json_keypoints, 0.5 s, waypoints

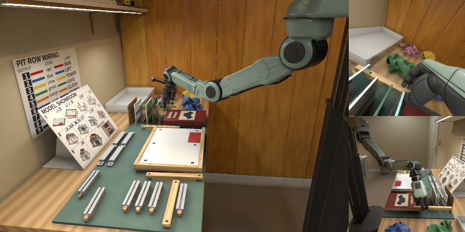R 688 -562 83, 20 1 -98, 3 -100 0, 10, tips 19 41 148, 31 70 150, 8 71 150, -14 51 68. Base. Camera 329 914 581, 19 -92 -36, -98 -19 -3
{"arm": {"points": [664.5, -562.9, 200.6, 688.0, -546.6, 83.1, 689.0, -576.9, 83.0], "thumb": [19.4, 40.8, 148.4], "index": [30.9, 69.9, 150.3], "middle": [7.9, 70.6, 149.8], "ring": [-13.7, 51.4, 67.8]}, "base": [0.0, 0.0, 0.000]}

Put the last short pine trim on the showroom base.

{"arm": {"points": [664.3, -563.1, 328.9, 688.1, -551.9, 211.4, 688.8, -571.9, 211.4], "thumb": [21.7, 62.0, 140.5], "index": [28.7, 57.7, 146.0], "middle": [7.2, 60.5, 145.5], "ring": [-13.7, 51.4, 67.7]}, "base": [0.3, 0.0, 0.001]}
